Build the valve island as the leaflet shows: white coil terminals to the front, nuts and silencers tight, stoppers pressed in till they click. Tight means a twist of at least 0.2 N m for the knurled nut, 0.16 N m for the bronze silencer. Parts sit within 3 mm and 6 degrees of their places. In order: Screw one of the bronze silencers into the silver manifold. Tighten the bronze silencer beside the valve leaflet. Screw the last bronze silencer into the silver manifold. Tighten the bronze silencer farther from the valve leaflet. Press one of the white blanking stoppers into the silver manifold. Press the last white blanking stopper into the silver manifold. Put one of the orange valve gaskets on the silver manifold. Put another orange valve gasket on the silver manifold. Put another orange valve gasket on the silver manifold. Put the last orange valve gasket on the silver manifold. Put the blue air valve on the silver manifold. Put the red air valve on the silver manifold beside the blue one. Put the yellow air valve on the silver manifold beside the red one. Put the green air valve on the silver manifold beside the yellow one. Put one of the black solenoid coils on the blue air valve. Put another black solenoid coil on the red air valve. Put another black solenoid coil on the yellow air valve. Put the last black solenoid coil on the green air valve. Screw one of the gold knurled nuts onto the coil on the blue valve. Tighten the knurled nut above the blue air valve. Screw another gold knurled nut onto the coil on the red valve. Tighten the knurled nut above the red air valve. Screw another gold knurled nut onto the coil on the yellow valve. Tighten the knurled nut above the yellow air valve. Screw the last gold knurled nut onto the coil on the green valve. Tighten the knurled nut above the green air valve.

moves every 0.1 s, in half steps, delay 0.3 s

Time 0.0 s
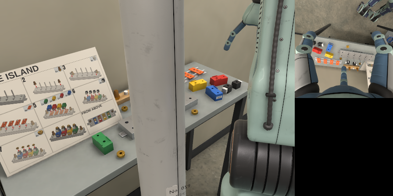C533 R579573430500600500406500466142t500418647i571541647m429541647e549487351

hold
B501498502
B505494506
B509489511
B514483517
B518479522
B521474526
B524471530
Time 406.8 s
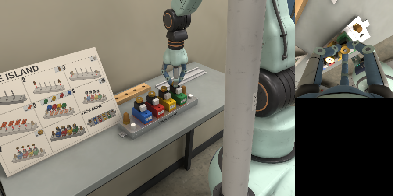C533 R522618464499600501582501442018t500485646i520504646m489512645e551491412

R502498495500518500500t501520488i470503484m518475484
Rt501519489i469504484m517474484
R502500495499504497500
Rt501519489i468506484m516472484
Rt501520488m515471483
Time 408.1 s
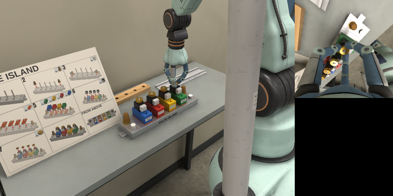C533 R523617464500600500567500426021t500483646i519500645m488514645e551491412

Ri502509501m495498501
Rt500498500i500505500
Ri499502500m498499500
Rt500501500
hold
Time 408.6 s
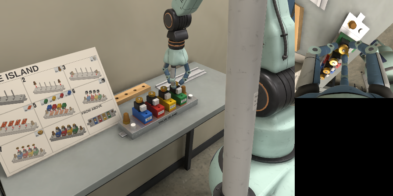C533 R523618464500600500567500426036t500473647i524512646m479514646e551491412

hold
R500480500
R501458498
R509432489
R516412479500498500500t500493500i505503500m494503500
R524402469499496502500t500481500i516509500m484509500
R529402465t500474500i522513500m477513500
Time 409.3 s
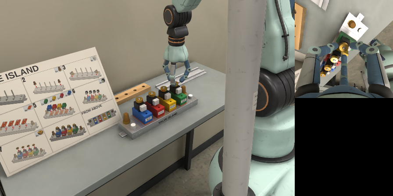C533 R523611463500600500567500426036t500474646i523513646m478513646e555488406

R525422467498496499500m482510500
R520446474
R514472484
R509496491
hold
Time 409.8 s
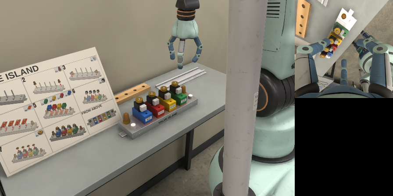C533 R530587455499600500569501428085t500448647i543525647m456525647e567483385

hold
hold
hold
hold
hold
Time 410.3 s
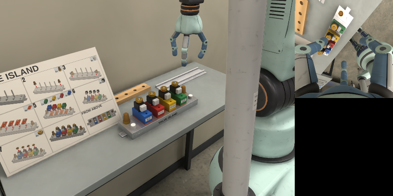C533 R531585453500600500569500428089t500447647i545526646m454526646e567483384

hold
hold
hold
hold
hold
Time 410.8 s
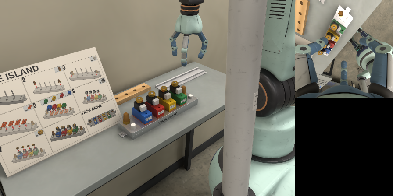C533 R531585453500600500569500428089t500447647i545526646m454526646e567483384

hold
hold
hold
hold
hold
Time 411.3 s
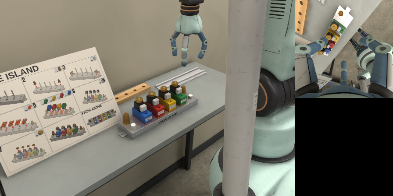C533 R531585453500600500569500428089t500447647i545526646m454526646e567483384

done
